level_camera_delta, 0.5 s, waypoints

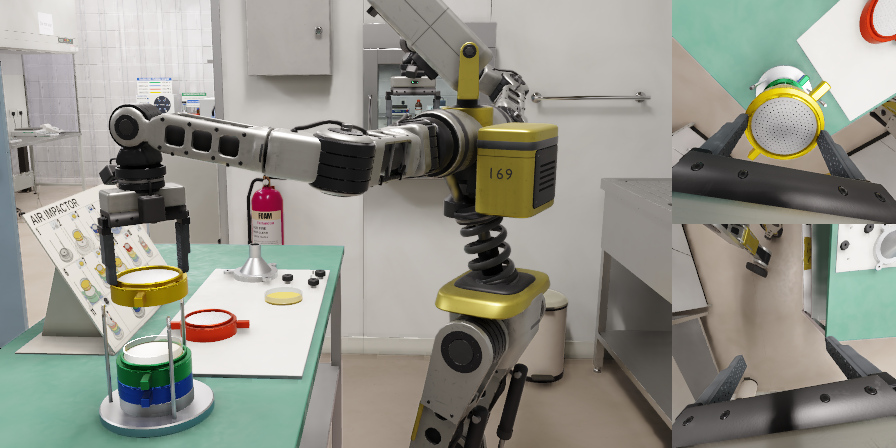R 200 124 1818, 0 100 0, -100 0 -7, 110. L -275 274 964, 1 100 0, 83 0 56, 96. Base. Camera 496, 0 21 98, 100 1 0

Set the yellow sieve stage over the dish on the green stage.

R500500500 L500562500500500500491 B500500500
